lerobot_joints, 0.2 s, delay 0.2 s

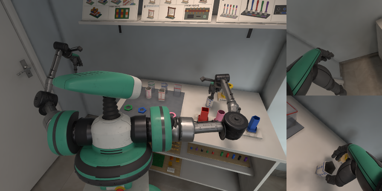R joints 109 97 -83 89 84 -61 9, 514 -603 107, 0 0 -100, 96 -28 0, 51, tips 15 14 124, 23 80 126, 6 80 125, -10 40 66, -21 39 60. L joints 106 43 -42 73 58 -98 15, 669 328 287, 0 0 -100, -100 0 0, 96, tips 15 12 123, 21 -106 124, 4 -106 125, -13 -107 122, -28 -104 102. Torso joints 114. Base. Camera -380 -150 784, 81 2 -59, -1 -100 -5
{"right_j1.pos": 109.3, "right_j2.pos": 96.8, "right_j3.pos": -83.3, "right_j4.pos": 89.1, "right_j5.pos": 84.0, "right_j6.pos": -61.4, "right_j7.pos": 9.3, "right_grip.pos": 54, "right_thumb_x.pos": 15.2, "right_thumb_y.pos": 13.7, "right_thumb_z.pos": 124.5, "right_index_x.pos": 23.4, "right_index_y.pos": 79.9, "right_index_z.pos": 125.6, "right_middle_x.pos": 6.2, "right_middle_y.pos": 80.3, "right_middle_z.pos": 125.3, "right_ring_x.pos": -9.8, "right_ring_y.pos": 40.3, "right_ring_z.pos": 66.0, "right_little_x.pos": -21.1, "right_little_y.pos": 38.6, "right_little_z.pos": 59.7, "left_j1.pos": 105.5, "left_j2.pos": 43.1, "left_j3.pos": -41.9, "left_j4.pos": 72.8, "left_j5.pos": 58.0, "left_j6.pos": -97.9, "left_j7.pos": 15.4, "left_grip.pos": 100, "left_thumb_x.pos": 15.1, "left_thumb_y.pos": 12.0, "left_thumb_z.pos": 123.1, "left_index_x.pos": 21.1, "left_index_y.pos": -105.7, "left_index_z.pos": 124.2, "left_middle_x.pos": 4.0, "left_middle_y.pos": -106.2, "left_middle_z.pos": 125.3, "left_ring_x.pos": -12.5, "left_ring_y.pos": -106.9, "left_ring_z.pos": 121.6, "left_little_x.pos": -28.1, "left_little_y.pos": -104.4, "left_little_z.pos": 102.2, "t1.pos": 114.2, "forward.pos": 0.0, "left.pos": 0.0, "turn_left.pos": 0.0}

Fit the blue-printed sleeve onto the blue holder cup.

{"right_j1.pos": 107.5, "right_j2.pos": 97.5, "right_j3.pos": -85.9, "right_j4.pos": 89.6, "right_j5.pos": 84.3, "right_j6.pos": -56.8, "right_j7.pos": 9.4, "right_grip.pos": 54, "right_thumb_x.pos": 15.9, "right_thumb_y.pos": 13.4, "right_thumb_z.pos": 124.4, "right_index_x.pos": 23.4, "right_index_y.pos": 79.5, "right_index_z.pos": 125.6, "right_middle_x.pos": 6.4, "right_middle_y.pos": 80.8, "right_middle_z.pos": 125.3, "right_ring_x.pos": -9.8, "right_ring_y.pos": 40.4, "right_ring_z.pos": 66.6, "right_little_x.pos": -20.8, "right_little_y.pos": 38.6, "right_little_z.pos": 59.7, "left_j1.pos": 106.1, "left_j2.pos": 43.0, "left_j3.pos": -41.8, "left_j4.pos": 72.7, "left_j5.pos": 57.9, "left_j6.pos": -98.2, "left_j7.pos": 15.4, "left_grip.pos": 100, "left_thumb_x.pos": 15.1, "left_thumb_y.pos": 12.0, "left_thumb_z.pos": 123.1, "left_index_x.pos": 21.1, "left_index_y.pos": -105.7, "left_index_z.pos": 124.2, "left_middle_x.pos": 4.0, "left_middle_y.pos": -106.2, "left_middle_z.pos": 125.3, "left_ring_x.pos": -12.5, "left_ring_y.pos": -106.9, "left_ring_z.pos": 121.6, "left_little_x.pos": -28.1, "left_little_y.pos": -104.4, "left_little_z.pos": 102.2, "t1.pos": 112.1, "forward.pos": 0.0, "left.pos": 0.0, "turn_left.pos": 0.0}
